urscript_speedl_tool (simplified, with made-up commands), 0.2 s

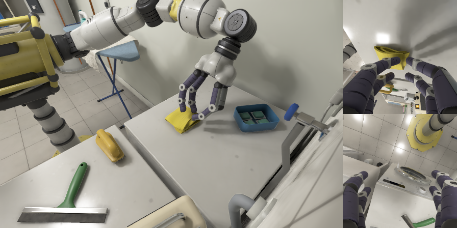R -719 432 274, 0 100 0, 48 0 88, 202, tips 30 -117 235, 29 116 235, -29 116 235, -29 -116 235. L 74 478 516, -44 86 -27, 69 13 -71, 16, tips 29 31 235, 29 -11 233, -29 -31 235, -29 30 234. Camera 1396, -3 69 72, 100 4 0

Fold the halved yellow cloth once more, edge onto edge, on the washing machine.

right: speedl(in_tool([0.000, 0.000, 0.000, 0.00, 0.00, 0.00]), a=5)
right: rq_move(0)
right: set_thumb([0.000, 0.000, 0.000])
right: set_index([0.000, 0.000, 0.000])
right: set_middle([0.000, 0.000, 0.000])
right: set_ring([0.000, 0.000, 0.000])
left: speedl(in_tool([0.000, 0.000, 0.000, 0.00, 0.00, 0.00]), a=5)
left: rq_move(232)
left: set_thumb([0.000, 0.033, 0.003])
left: set_index([0.000, -0.016, 0.000])
left: set_middle([0.000, 0.000, 0.000])
left: set_ring([0.000, 0.000, 0.000])
